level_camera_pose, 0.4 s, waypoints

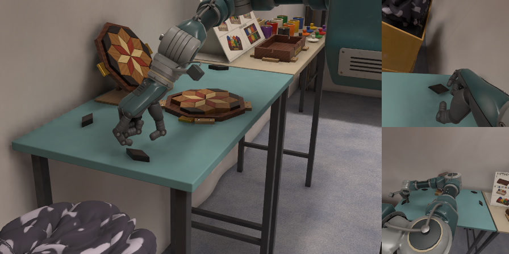R -102 455 978, 2 100 1, -87 2 -50, 25, tips 16 19 106, 17 75 107, 6 44 74, -10 40 66, -21 39 60. Base. Camera 479, 0 39 92, 100 -1 0
R474614495502600501413502450025t500500500i500500500m500500500r500500500l500500500 B500500500

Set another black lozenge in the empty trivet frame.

R472615490501600500413500452025
